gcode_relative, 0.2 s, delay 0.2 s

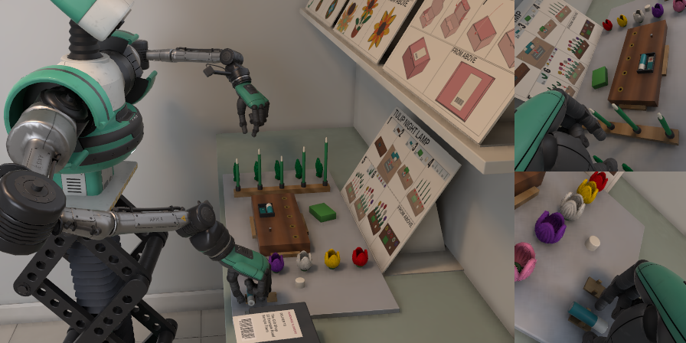R 387 -257 29, -1 0 -100, 99 14 0, 15, tips 15 26 124, 15 68 126, 6 44 74, -10 40 66, -21 39 59. L 355 322 184, -6 -7 -100, -71 70 -1, 12, tips 15 -28 124, 15 -66 125, 6 -44 74, -10 -40 66, -22 -39 60. Base. Camera 456 -1187 723, -5 91 -40, 100 4 -2

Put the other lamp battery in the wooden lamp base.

T1 G91 G1 X0.0 Y0.0 Z0.0 A0.0 B0.0 C0.0 S8.0
T1 M100 (thumb) 0.0 2.0 0.5
T1 M100 (index) 0.1 -2.8 0.0
T2 G91 G1 X0.0 Y0.0 Z0.0 A0.0 B0.0 C0.0 S12.3
